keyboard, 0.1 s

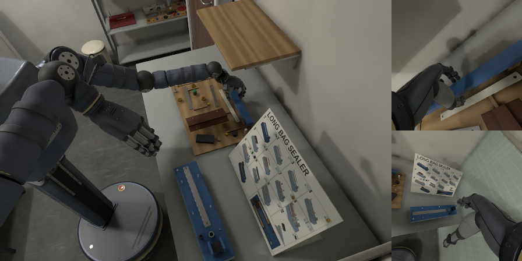R -192 493 348, 0 100 0, 95 0 -30, 96, tips 15 -12 123, 21 106 124, 4 106 125, -13 107 122, -28 104 102. L 130 882 858, 0 100 0, -96 0 -29, 46, tips 15 -16 124, 24 -77 125, 6 -78 125, -10 -40 66, -21 -39 60. Camera 931, -6 80 60, 100 8 0

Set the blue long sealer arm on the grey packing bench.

L> x9
